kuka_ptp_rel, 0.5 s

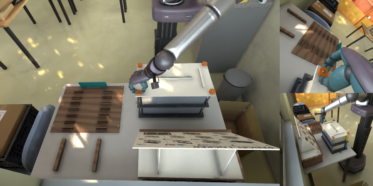R joints -32 79 -60 94 39 36 69, 522 -182 252, 0 -1 -100, -11 -99 1, 18, tips 16 28 124, 22 63 125, 9 59 125, -10 43 55, -22 42 50. Torso joints 923. Base. Camera 999 -123 917, -57 -6 -82, -3 100 -6

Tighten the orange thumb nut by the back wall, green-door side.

GRIP(33.7)
SET_thumb({thumb_x -5.5, thumb_y -38.4, thumb_z 11.7})
SET_index({index_x 1.5, index_y 26.4, index_z 6.7})
SET_middle({middle_x 3.2, middle_y 25.2, middle_z 7.4})
SET_ring({ring_x 0.1, ring_y -1.8, ring_z 2.7})
SET_little({little_x 0.1, little_y -1.0, little_z 2.0})
